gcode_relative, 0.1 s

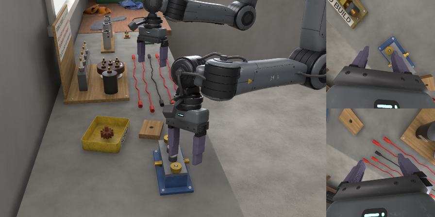R 459 -46 1030, 2 15 -99, 80 -60 -7, 94. L 348 428 971, 2 26 -97, 76 -63 -15, 64. Base. Camera 385 1055 1465, 3 -87 -50, -100 -3 0

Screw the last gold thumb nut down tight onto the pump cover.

T2 G91 G1 X-5.7 Y2.2 Z6.2 A3.6 B-0.5 C0.0 S64.4
